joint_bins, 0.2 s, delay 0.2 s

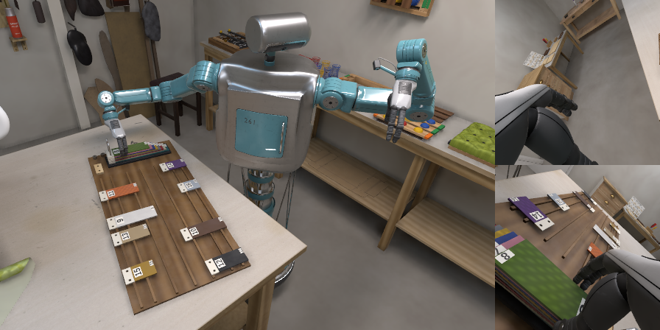R joints -38 42 64 82 94 -93 -90, 155 -606 64, 0 0 -100, 74 67 0, 60, tips 15 9 125, 21 84 125, 4 84 126. L joints -8 87 71 123 100 -108 32, 314 411 450, 0 0 -100, -100 0 0, 96, tips 15 12 123, 21 -106 124, 4 -106 125. Torso joints 321. Base. Camera 1277 176 937, -79 -15 -59, -23 97 5

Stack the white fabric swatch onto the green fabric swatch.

127 128 129 130 129 127 130 182 128 128 128 128 128 128 128 128 128 128 128 128 128 128 128 128 255 128 128 128 128 128 128 128 128 128 128 128 128 128
